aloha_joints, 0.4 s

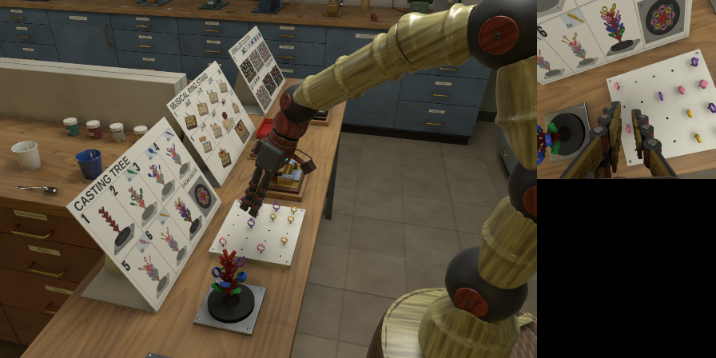R joints 31 -9 29 107 24 41 -33, 506 -197 986, 35 10 -93, -22 -96 -18, 15. Torso joints 110. Base. Camera 281 589 1594, 19 -81 -55, -97 -23 0
[0.539, -0.161, 0.510, 1.859, 0.419, 0.708, -0.568, 0.11, 0.110, 0.000, 0.000, 0.000]

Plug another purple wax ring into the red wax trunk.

[0.539, 0.030, 0.525, 1.716, 0.209, 0.668, -0.670, 0.11, 0.110, 0.000, 0.000, 0.000]
